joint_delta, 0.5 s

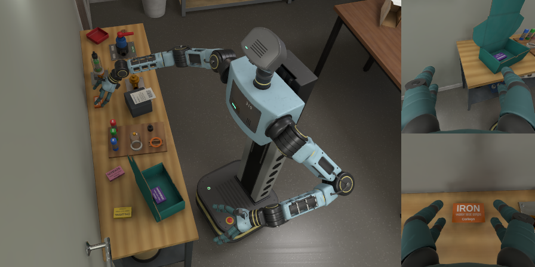R joints 17 58 -12 63 60 -43 90, 556 -615 51, 61 -18 -77, -29 -96 0, 87, tips 19 -51 132, 19 52 131, -19 51 131, -19 -52 131. L joints -49 38 34 134 84 -39 51, 408 305 162, 77 -45 -45, -50 -87 0, 112, tips 19 66 131, 19 -66 131, -19 -66 131, -19 66 131. Torso joints 720. Base. Camera 768 670 1470, -32 -48 -82, -86 50 5

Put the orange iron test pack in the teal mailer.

R599432467369491522416485t500507500i500492501m500492501r500508501 L499499501501501500499500i500500500m500500500r500500500 B500500500
